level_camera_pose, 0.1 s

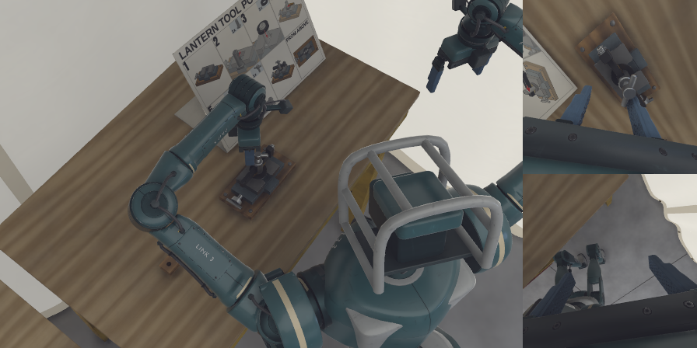R 422 953 814, 0 100 0, 91 0 42, 110. L -25 1115 731, 0 100 0, 6 0 -100, 54. Base. Camera 2096, 0 86 51, 100 0 0
R606738454500600500591500542110 L494779433500600500506500400054 B500500500

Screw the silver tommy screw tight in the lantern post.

L492779437500600500510500400054
